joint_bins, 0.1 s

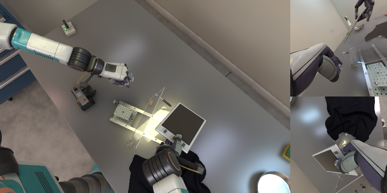R joints 119 52 -125 129 -106 54 54, 480 -139 218, 79 40 -47, -42 -21 -88, 1, tips 19 47 116, 22 64 123, 4 62 123, -12 60 119, -28 100 99. L joints 111 66 -133 119 76 -8 16, 478 160 162, 16 -30 -94, -67 66 -33, 0, tips 22 -44 80, 18 -50 119, 6 -36 87, -9 -31 78, -20 -32 71. Torso joints 496. Camera 362 -181 886, 18 32 -93, 76 -64 -8

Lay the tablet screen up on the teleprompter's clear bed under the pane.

119 132 131 129 122 126 115 0 128 128 128 128 128 128 128 128 128 128 128 128 128 128 128 128 128 128 128 128 128 128 0 128 128 128 128 128 128 128 128 128 128 128 128 128 128 128 128
